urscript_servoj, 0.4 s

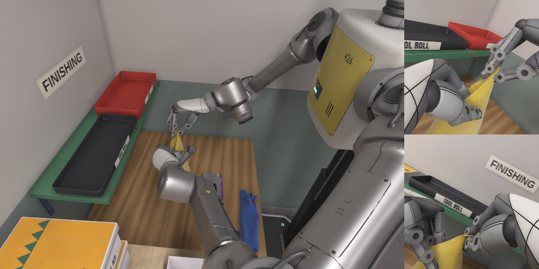R joints 30 22 -60 126 -15 -89 73, 551 0 371, 37 19 -91, 93 1 38, 0, tips 18 46 135, 25 55 136, 6 50 133, -11 51 131. L joints 53 58 -87 114 36 -3 92, 535 36 319, -34 -74 -57, -91 42 0, 0, tips 17 -42 136, 18 -57 136, 7 -47 76, -11 -43 68. Torso joints 938. Base. Camera 437 574 885, 3 -75 -66, -100 -8 4
servoj([0.5272, 0.3853, -1.0399, 2.1990, -0.2689, -1.5516, 1.2657]) # right
rq_move(255) # right
set_thumb([0.018, 0.046, 0.135]) # right
set_index([0.025, 0.055, 0.136]) # right
set_middle([0.006, 0.050, 0.133]) # right
set_ring([-0.011, 0.051, 0.131]) # right
servoj([0.9234, 1.0123, -1.5235, 1.9846, 0.6324, -0.0468, 1.5973]) # left
rq_move(255) # left
set_thumb([0.017, -0.042, 0.136]) # left
set_index([0.018, -0.057, 0.136]) # left
set_middle([0.007, -0.047, 0.076]) # left
set_ring([-0.011, -0.043, 0.068]) # left
set_torso([0.938])
set_base([0.000, 0.000, 0.0000])

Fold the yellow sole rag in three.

set_thumb([0.020, 0.066, 0.128]) # right
set_index([0.022, 0.043, 0.131]) # right
set_middle([0.006, 0.049, 0.133]) # right
set_thumb([0.018, -0.048, 0.134]) # left
set_index([0.019, -0.051, 0.134]) # left
set_middle([0.007, -0.047, 0.077]) # left
